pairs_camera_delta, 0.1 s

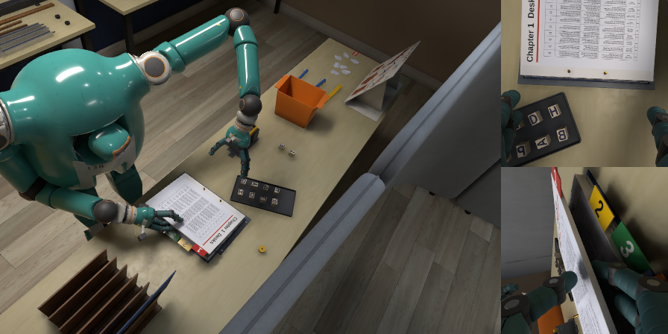R -255 190 1200, 83 22 51, -54 57 62, 12, tips 0 -16 145, 12 13 145, -12 14 145. L -80 -15 1246, -35 78 52, -80 -53 27, 126, tips 0 75 145, 12 -74 147, -12 -74 147. Base. Camera 1152, 15 -60 -78

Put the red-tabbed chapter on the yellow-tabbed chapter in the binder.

R: position x=-22 y=+1 z=+0 rotation rx=-0.2 ry=-2.0 rz=+1.7 grip=+6 thumb thumb_x=+0 thumb_y=-1 thumb_z=+0 index index_x=+0 index_y=+4 index_z=+0 middle middle_x=+0 middle_y=+5 middle_z=+0 | L: position x=+0 y=+0 z=+0 | base forward=+0 left=+0 turn_left=+0.0
